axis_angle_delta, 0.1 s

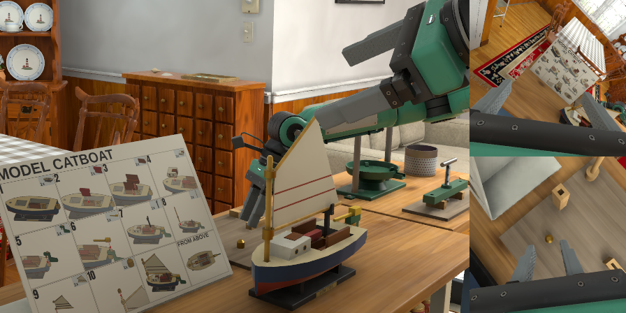R 669 -355 74, 34 21 -91, 51 -86 -1, 39. L 466 318 450, 83 -36 -43, -17 -89 42, 110. Camera 450 995 527, 18 -96 -23, -98 -19 2

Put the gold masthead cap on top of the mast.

right position: 0.4 0.1 -1.3; rotation: -0.71 -0.01 -0.71 0.7
